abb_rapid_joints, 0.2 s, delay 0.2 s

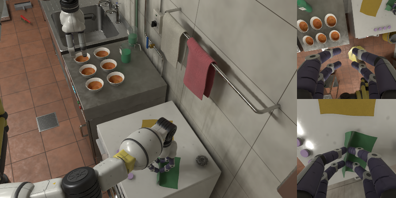R joints 104 10 -121 54 118 -76 49, 904 -156 898, 0 0 -100, 98 -20 0, 0, tips 29 -9 234, 29 15 234, -29 7 234, -29 -17 233. L joints 155 39 -127 95 -43 98 -47, 566 355 1358, 0 0 -100, 0 -100 0, 40, tips 29 33 235, 29 -33 235, -29 -33 235, -29 33 235. Torso joints 615. Camera 607 -862 2262, 19 65 -74, 97 -24 4
T_ROB_R: MoveAbsJ [103.5,9.6,-121.0,54.2,118.5,-76.0,48.9], vmax, fine, tool0;
T_ROB_R: g_MoveTo 0.0;
T_ROB_R: Set_thumb [29.3,-9.0,234.1];
T_ROB_R: Set_index [29.5,15.5,234.2];
T_ROB_R: Set_middle [-29.5,7.4,233.6];
T_ROB_R: Set_ring [-29.5,-17.2,233.1];
T_ROB_L: MoveAbsJ [155.5,39.1,-126.7,95.5,-43.1,98.3,-46.7], vmax, fine, tool0;
T_ROB_L: g_MoveTo 39.8;
T_ROB_L: Set_thumb [29.5,32.8,235.0];
T_ROB_L: Set_index [29.5,-32.6,234.8];
T_ROB_L: Set_middle [-29.5,-32.6,234.8];
T_ROB_L: Set_ring [-29.5,32.6,234.7];
Set_torso [614.9];

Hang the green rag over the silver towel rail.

T_ROB_R: MoveAbsJ [111.1,11.7,-121.1,59.7,117.7,-75.1,51.0], vmax, fine, tool0;
T_ROB_R: Set_thumb [29.4,16.7,220.7];
T_ROB_R: Set_index [29.5,-22.2,215.4];
T_ROB_R: Set_middle [-29.5,-27.1,214.1];
T_ROB_R: Set_ring [-29.5,16.6,216.6];
T_ROB_L: MoveAbsJ [155.5,39.1,-126.7,95.5,-43.0,98.2,-46.6], vmax, fine, tool0;
T_ROB_L: g_MoveTo 40.1;
T_ROB_L: Set_index [29.5,-33.0,234.9];
T_ROB_L: Set_middle [-29.5,-33.1,234.9];
T_ROB_L: Set_ring [-29.5,33.1,234.9];
